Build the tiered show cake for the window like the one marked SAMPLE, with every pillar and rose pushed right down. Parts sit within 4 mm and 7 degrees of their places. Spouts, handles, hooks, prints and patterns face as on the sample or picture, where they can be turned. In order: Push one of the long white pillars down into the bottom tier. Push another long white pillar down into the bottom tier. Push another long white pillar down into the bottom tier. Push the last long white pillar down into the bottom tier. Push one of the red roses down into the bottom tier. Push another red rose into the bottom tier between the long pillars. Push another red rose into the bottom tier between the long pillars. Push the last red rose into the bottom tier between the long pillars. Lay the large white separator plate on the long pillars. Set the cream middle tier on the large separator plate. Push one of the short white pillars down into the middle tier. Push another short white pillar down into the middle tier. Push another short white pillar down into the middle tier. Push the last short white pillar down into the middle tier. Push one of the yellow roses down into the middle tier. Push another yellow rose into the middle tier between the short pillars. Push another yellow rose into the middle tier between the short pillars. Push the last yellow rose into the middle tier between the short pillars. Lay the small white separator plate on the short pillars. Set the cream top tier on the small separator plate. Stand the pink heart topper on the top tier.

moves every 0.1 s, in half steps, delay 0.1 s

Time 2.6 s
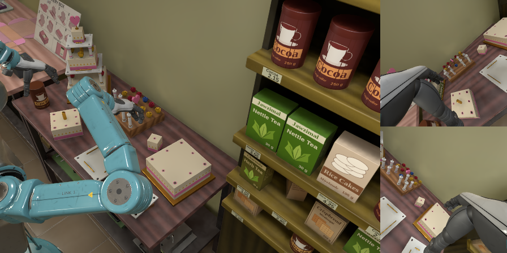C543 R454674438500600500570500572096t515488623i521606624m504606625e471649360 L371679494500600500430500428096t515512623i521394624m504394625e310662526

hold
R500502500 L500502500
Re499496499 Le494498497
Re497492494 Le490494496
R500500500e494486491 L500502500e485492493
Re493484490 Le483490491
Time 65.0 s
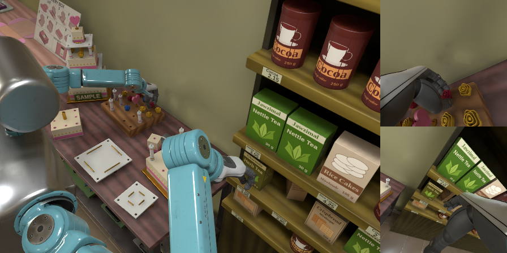C543 R525650363500600500590500544096t515488623i521606624m504606625e503633286 L464733541500600500459500409017t516469624i524438625m506438625e385671497

L501452498
L504434495500502500500e493468512
L510426480500508500500
L519430457499516502500
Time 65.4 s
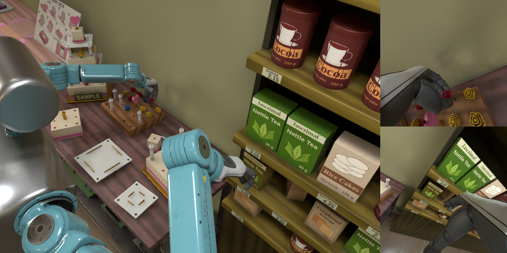C543 R525650363500600500590500544096t515488623i521606624m504606625e503633286 L465724540500600500458500409017t515470624i524438625m507438625e384667498

L529444432499524502500
L537458415500530500500
L541468406498534499500
L543470403498536499500
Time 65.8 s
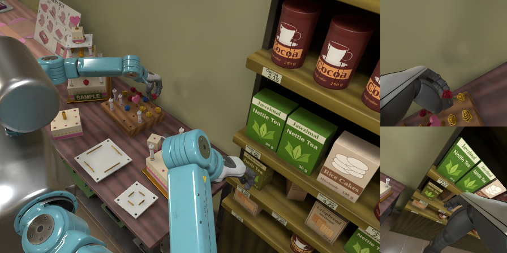C543 R525650363500600500590500544096t515488623i521606624m504606625e503633286 L470712527500600501444500417017t515470624i524438625m507438625e383663500

L545470401499536502500e526490499
L545472401499534502500e531488498
L543472403500534500500
L542472402498536499500
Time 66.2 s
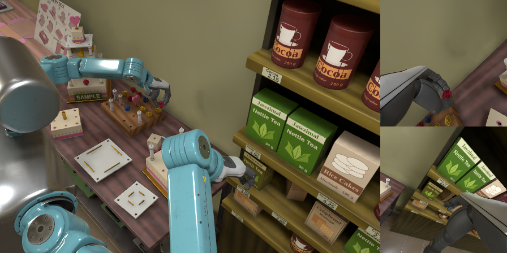C543 R525650363500600500590500544096t515488623i521606624m504606625e503633286 L479705506500600500425500434017t515470624i524438625m507438625e388662499

L542470402498536499500
L543470403500534500500
L543470403499534502500
L543470403499536502500e554484480
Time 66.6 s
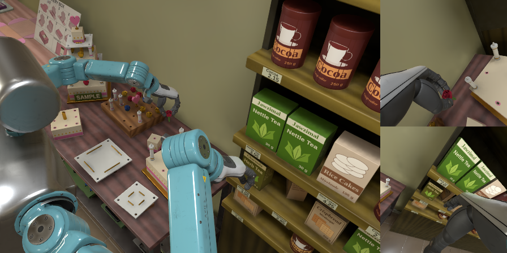C543 R525650363500600500590500544096t515488623i521606624m504606625e503633286 L488699486500600500410500456017t515470624i524438625m507438625e397661497

L542472402498536499500e554482477
L542472402498534499500
L542480405500534500500
L541490409500534500500
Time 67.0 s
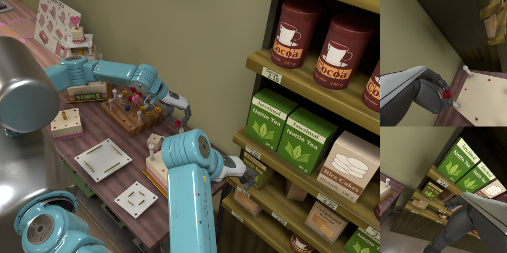C543 R525650363500600500590500544096t515488623i521606624m504606625e503633286 L497693465500600500402500480017t515470624i524438625m507438625e409658492

L537506415500530500500
L534524423498526499500
L526544437498522499500
L519560454500516500500
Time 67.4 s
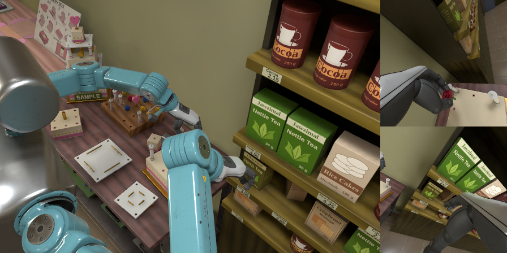C543 R525650363500600500590500544096t515488623i521606624m504606625e503633286 L506695444500600500400500505017t515470624i524438625m507438625e421661482

L514566471500512500500e510528483
L509570481e502528487
L504562491498504499500
L501550496
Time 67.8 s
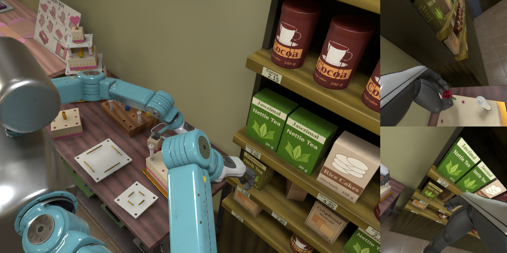C543 R525650363500600500590500544096t515488623i521606624m504606625e503633286 L509707439499600500401499512017t515470624i524438625m507438625e423665479

L498534499501500498500
hold
L499504502
hold
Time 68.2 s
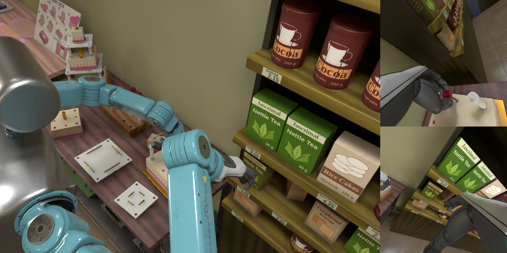C543 R525650363500600500590500544096t515488623i521606624m504606625e503633286 L509715438500600500401500513017t515470624i524438625m507438625e422669478

hold
hold
L503506500502500504500
L503512500504500505500
L501516498
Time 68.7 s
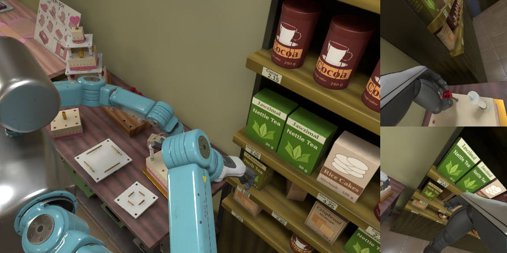C543 R525650363500600500590500544096t515488623i521606624m504606625e503633286 L509716438499600501401499513017t515470624i524438625m507438625e423669477

L498518499
L500512500
hold
hold
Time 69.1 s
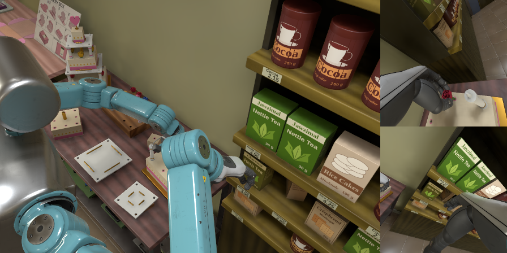C543 R525650363500600500590500544096t515488623i521606624m504606625e503633286 L509718438498600502401498513017t515470624i524438625m507438625e422670477

L500502500
L500504500
L500516500
L500528500
L498536499
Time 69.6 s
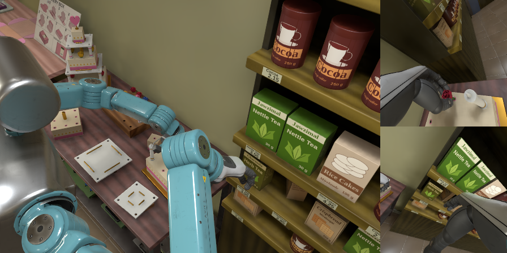C543 R525650363500600500590500544096t515488623i521606624m504606625e503633286 L509720438498600502401498513017t515470624i524438625m507438625e422671476

L497536500
L499526502
hold
L500508500
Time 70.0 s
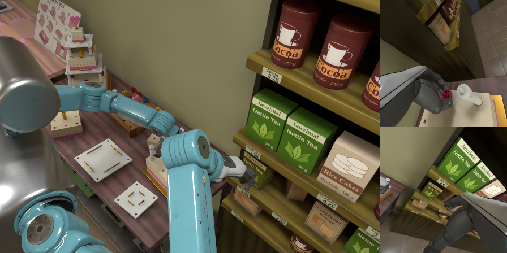C543 R525650363500600500590500544096t515488623i521606624m504606625e503633286 L509724438499600502401499513016t515470624i524438625m507439625e422673476

L500504500
L500502500
hold
hold
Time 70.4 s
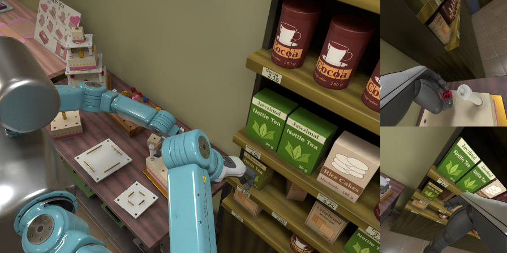C543 R525650363500600500590500544096t515488623i521606624m504606625e503633286 L509724438498600502401498513016t515470624i524438625m507439625e422673476

Lt501489497i499505499m499506498
Lt500499500i500501500m500501500
Lt500501500i500499500m500499500
Lt500501500i500498500m501498500
Lt500502500i500498500m500498500
Lt500502500i500497500m500497500
Lt500507500i500493500m500491500
Lt500505500m500492500
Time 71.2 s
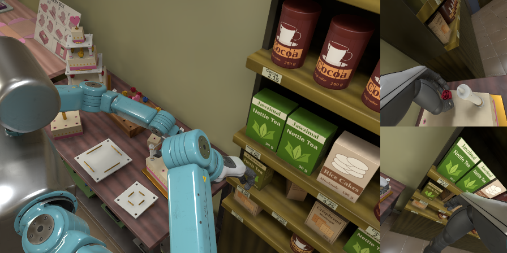C543 R525650363500600500590500544096t515488623i521606624m504606625e503633286 L509724438498600502401498513023t515473624i524435625m507436625e422673476

Lt500503500m500495500
hold
L500490500
L500472500
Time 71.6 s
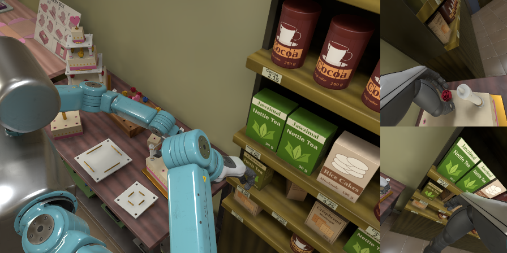C543 R525650363500600500590500544096t515488623i521606624m504606625e503633286 L509724438498600502401498513034t515478624i524429625m507429625e422673476

L500444503
L497416508500498500500e507454517
L490400517500494500500e501446526
L483400534500488500500e490448530
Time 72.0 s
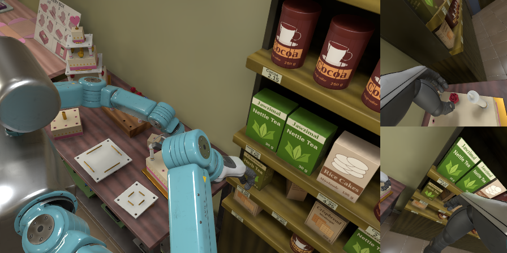C543 R525650363500600500590500544096t515488623i521606624m504606625e503633286 L509710439498600502401498512034t515478624i524429625m507429625e422665479

L470418558500482500500
L461442578500474500500
L453472592500470500500
L450496600500468500500
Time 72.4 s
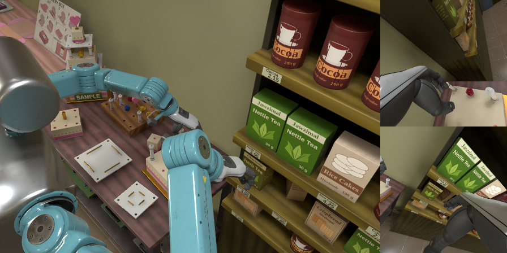C543 R525650363500600500590500544096t515488623i521606624m504606625e503633286 L503696450499600502400499499034t515478624i524429625m507429625e417659486

L449514601500466500500
L449520601500466500500e433502535
L450524600500468500500
L451524601500468500500
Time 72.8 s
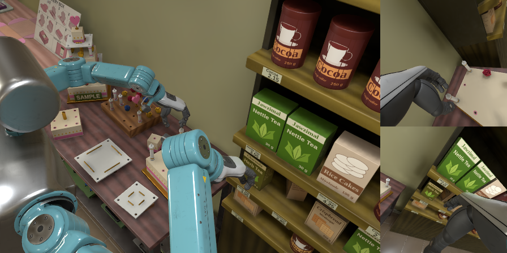C543 R525650363500600500590500544096t515488623i521606624m504606625e503633286 L492697471499600501403499475034t515478624i524429625m507429625e403660494

L450524600500466500500
L449522601500466500500
L450522600500468500500
L450524600502468501500e450496511
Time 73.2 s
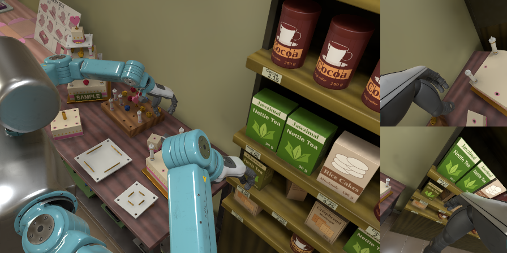C543 R525650363500600500590500544096t515488623i521606624m504606625e503633286 L481702493499600500412499452034t515478624i524429625m507429625e389662499

L450524600502466501500e454494509
L449522601500466500500
L449524601500468500500
L450522600501468498500
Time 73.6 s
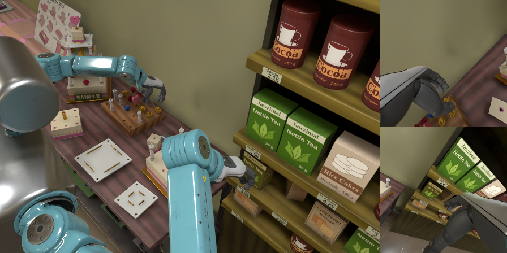C543 R525650363500600500590500544096t515488623i521606624m504606625e503633286 L471707514499600500426499432034t515478624i524429625m507429625e380661500

L450522600501466498500
L450522600501466498500
L450524600500468500500e489498502
L450524600500468500500e499496502
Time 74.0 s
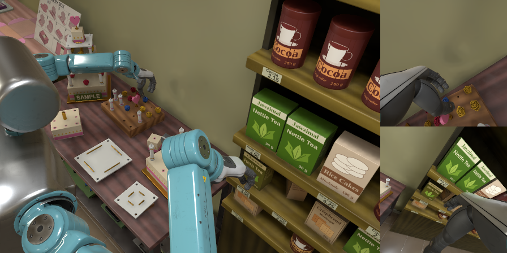C543 R525650363500600500590500544096t515488623i521606624m504606625e503633286 L460712536500600500445499416034t515478624i524429625m507429625e374662501

L453530592503470500500
L459548577503474500500
L473558554500482500500
L486554529500490500500
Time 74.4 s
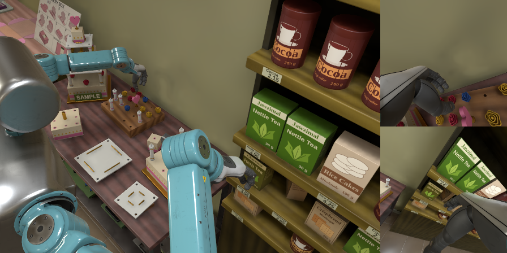C543 R525650363500600500590500544096t515488623i521606624m504606625e503633286 L449721557500600500466500406034t515478624i524429625m507429625e377664500

L496538509
hold
hold
hold
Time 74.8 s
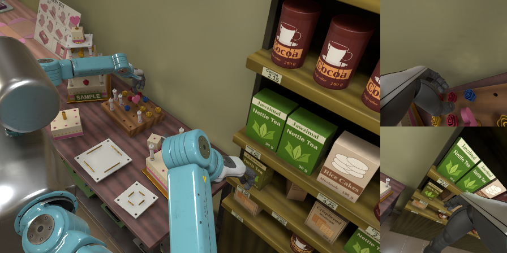C543 R525650363500600500590500544096t515488623i521606624m504606625e503633286 L448727559500600499469499405034t515478624i524429625m507429625e378666499

L500512500
L502524501
L504530501
L502526501
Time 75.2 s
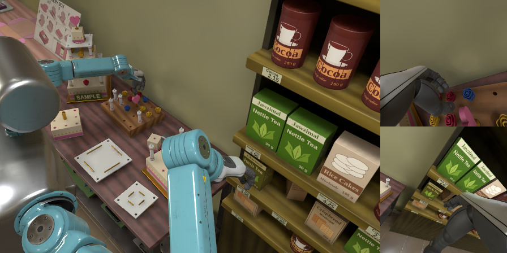C543 R525650363500600500590500544096t515488623i521606624m504606625e503633286 L448729559500600500469500405034t515478624i524429625m507429625e378667499

L500516500
hold
hold
hold
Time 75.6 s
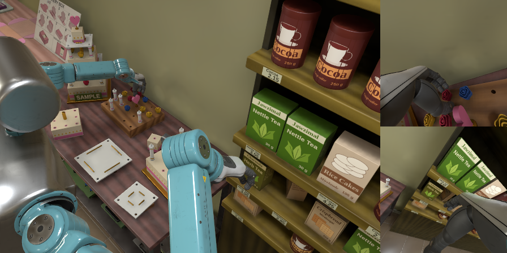C543 R525650363500600500590500544096t515488623i521606624m504606625e503633286 L449733559500600500469500405034t515478624i524429625m507429625e380669498

Lt500495500i500505500m500505500
hold
Li500505500m500505500
Lt500496500i500505500m500505500
Lt500497500i500505500m500505500
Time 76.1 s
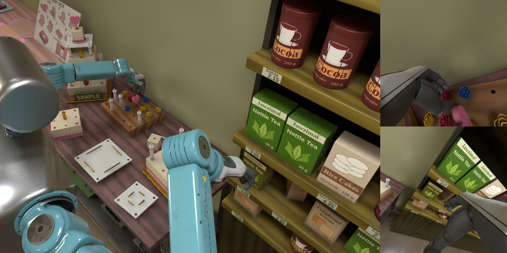C543 R525650363500600500590500544096t515488623i521606624m504606625e503633286 L449733559500600500468500405024t515473624i524434625m507434625e380669498

Lt500497500i500505500m500505500
Lt500501500i500501500m500501500
Lt501492498i499504499m500504498
Lt501483495i498508497m499507496
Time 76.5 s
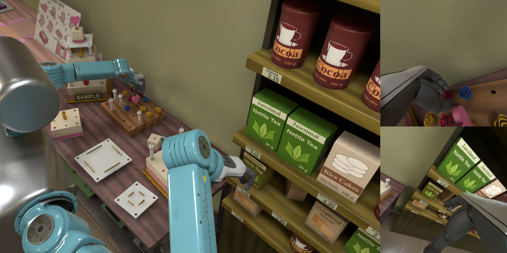C543 R525650363500600500590500544096t515488623i521606624m504606625e503633286 L449733559500600500469500405021t515472624i524437626m507437626e380669498

Lt502476492i498511496m499511495
hold
Li498511497
L500492500m500511496
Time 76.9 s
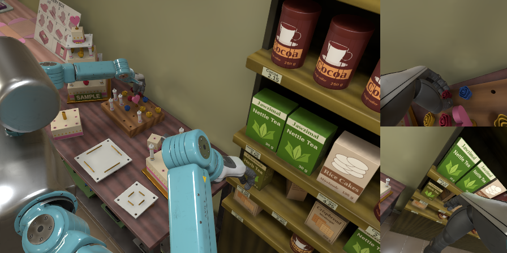C543 R525650363500600500590500544096t515488623i521606624m504606625e503633286 L449733559500600500469500405017t515469624i524438625m506437625e380669498

L500474500i498511496
L498452499
L498432496
L496422485500504500500e473464513
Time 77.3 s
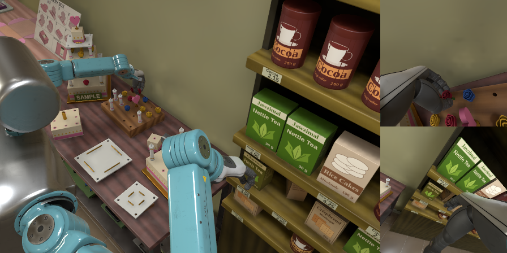C543 R525650363500600500590500544096t515488623i521606624m504606625e503633286 L448726559500600500469500405017t515470624i523438625m506438625e378667499

L490422466502510501500
L488430442502518501500
L486440421502524501500
L492452405502526501500
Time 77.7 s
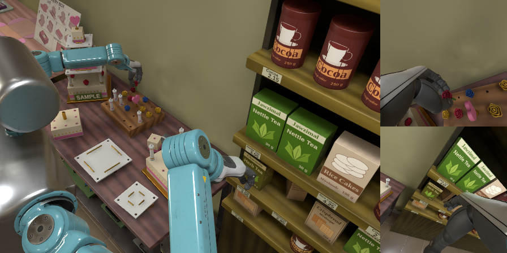C543 R525650363500600500590500544096t515488623i521606624m504606625e503633286 L447710550500600501460501409017t515470624i524438625m506438625e369660501

L499464396502528501500
L512476392502532501500
L525484394500532500500
L538492397497530500500e510498503
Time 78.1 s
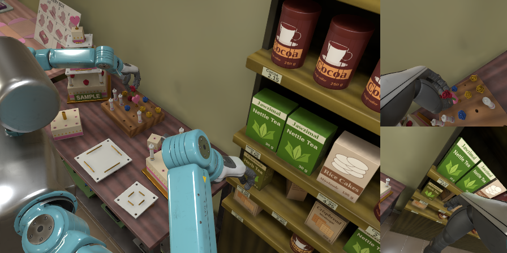C543 R525650363500600500590500544096t515488623i521606624m504606625e503633286 L447703528500600504441503419017t515470624i524438625m506438625e360657501

L547498398497530500500
L550502400497530500500
L553504400498530499500
L555502401498528499500
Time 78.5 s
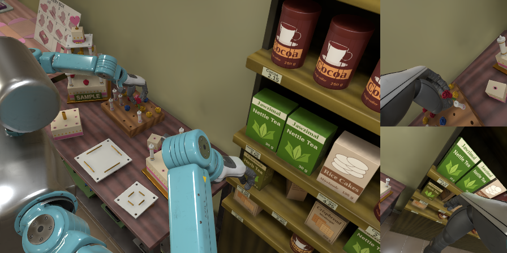C543 R525650363500600500590500544096t515488623i521606624m504606625e503633286 L457702507500600503425502434017t515470624i524438625m506438625e364658501

L552500402498528499500
L552500402498528499500e561510495
L553498403500528500500
L561498409500530500500
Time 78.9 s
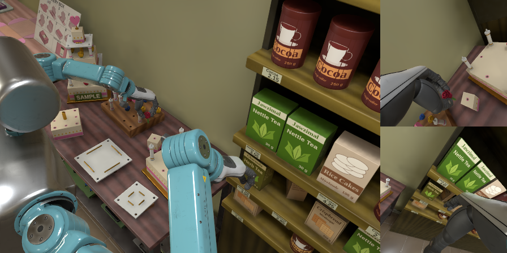C543 R525650363500600500590500544096t515488623i521606624m504606625e503633286 L470702483502600503412503453017t515470624i524438625m506438625e380662500

L570502415497532500500
L580506427497530500500
L591510443499530502500
L598514460499530502500e584500467
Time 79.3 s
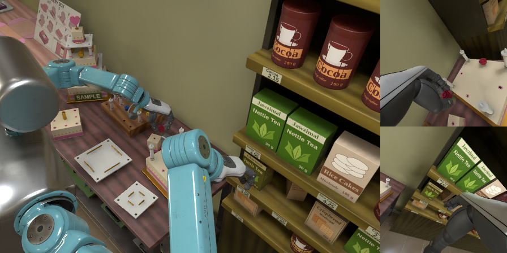C543 R525650363500600500590500544096t515488623i521606624m504606625e503633286 L486704467501600501403501474017t515470624i524438625m506438625e398665495

L600520474497528500500e579496463
L595526485498524499500
L582532493498520499500
L561534498500514500500
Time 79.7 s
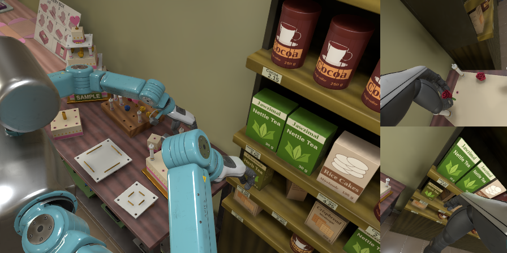C543 R525650363500600500590500544096t515488623i521606624m504606625e503633286 L504708463500600500400500491017t515470624i524438625m506438625e411665489

L536536501500508500500
L516530502
L505516504
hold
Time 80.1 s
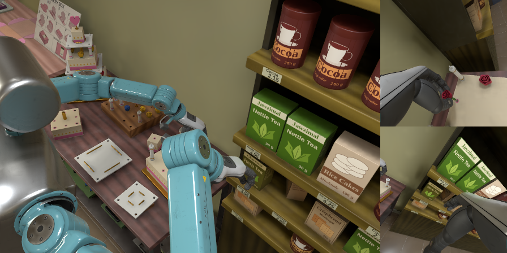C543 R525650363500600500590500544096t515488623i521606624m504606625e503633286 L511715463499600500400499496017t515470624i524438625m506438625e417667483

hold
L500500500
L500504500
L503510500501500506500
L503516500
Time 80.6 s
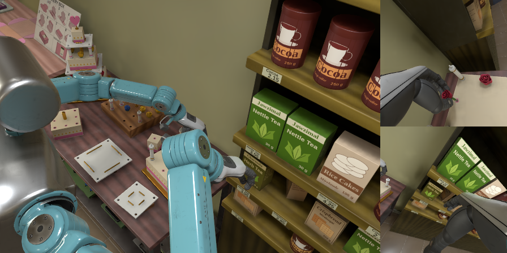C543 R525650363500600500590500544096t515488623i521606624m504606625e503633286 L511715463499600500400499496017t515470624i524438625m506438625e417667483

L501518498500500503500
L500516500t501478493
hold
L500504500
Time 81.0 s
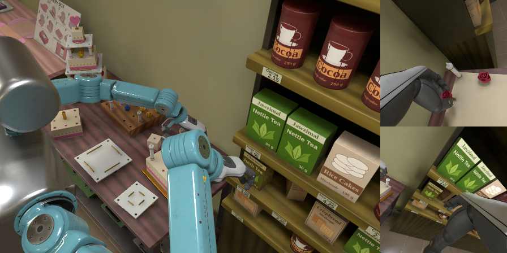C543 R525650363500600500590500544096t515488623i521606624m504606625e503633286 L512718463497600500400497496016t515470624i523439625m506438625e419668481

hold
hold
L500516500
L500528500
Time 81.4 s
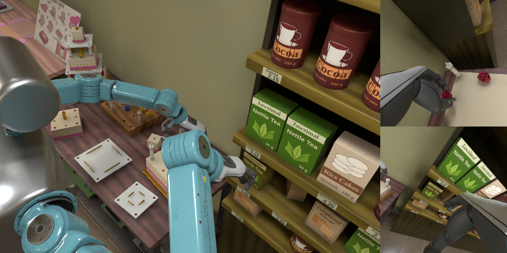C543 R525650363500600500590500544096t515488623i521606624m504606625e503633286 L512719463497600500400497496016t515470624i523439625m506438625e419669481

L498536499
L500536500
L500524500
Lt502478492i499509497
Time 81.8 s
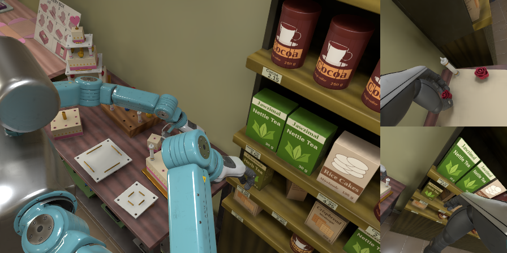C543 R525650363500600500590500544096t515488623i521606624m504606625e503633286 L512724463497600500400497496016t515470624i523439625m506438625e418671480

L499510502
L499504502
hold
L500504500
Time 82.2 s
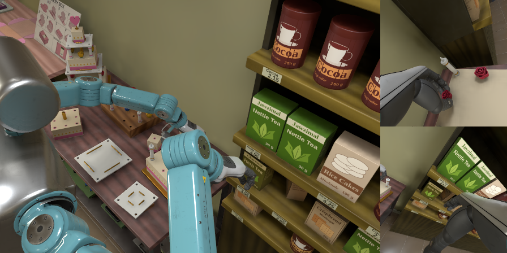C543 R525650363500600500590500544096t515488623i521606624m504606625e503633286 L511724463497600500400497496016t515470624i524439625m506438625e418671480

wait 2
Lt501488497i499505499m500505498
Lt500499500i500501500m500501500
Lt500501500i500499500m500499500
Lt500502500i500498500m500499500
Li500498500m500498500
Lt500502500i500497500m500497500
Lt500506500i500492500m500492500
